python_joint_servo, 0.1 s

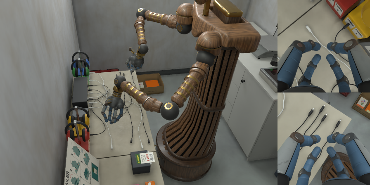R joints 56 89 -116 140 51 -98 -79, 499 -309 143, 28 -40 -87, -93 13 -35, 31, tips 0 -25 179, 25 0 179, 0 25 179, -25 0 179. L joints 50 72 -95 107 44 -99 -118, 728 316 143, 30 36 -88, 94 5 34, 31, tips 0 26 179, 25 0 179, 0 -25 179, -24 -1 179. Torso joints 417. Base. Camera 723 1539 1381, -12 -76 -63, -99 15 1
right.servo_j([0.970, 1.553, -2.033, 2.449, 0.892, -1.709, -1.376])
right.gripper.move(0.031)
right.move_thumb(0.000, -0.025, 0.179)
right.move_index(0.025, 0.000, 0.179)
right.move_middle(0.000, 0.025, 0.179)
right.move_ring(-0.025, 0.000, 0.179)
left.servo_j([0.878, 1.249, -1.654, 1.870, 0.760, -1.729, -2.068])
left.gripper.move(0.031)
left.move_thumb(0.000, 0.026, 0.179)
left.move_index(0.025, 0.000, 0.179)
left.move_middle(0.000, -0.025, 0.179)
left.move_ring(-0.024, -0.001, 0.179)
torso.move(0.417)
base.move(0.000, 0.000, 0.000)

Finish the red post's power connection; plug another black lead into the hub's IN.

right.servo_j([0.969, 1.542, -2.027, 2.449, 0.922, -1.730, -1.345])
right.move_index(0.024, 0.000, 0.179)
right.move_middle(0.000, 0.026, 0.179)
right.move_ring(-0.026, 0.000, 0.179)
left.servo_j([0.884, 1.248, -1.653, 1.860, 0.769, -1.741, -2.061])
left.move_middle(-0.001, -0.025, 0.179)
left.move_ring(-0.025, 0.000, 0.178)
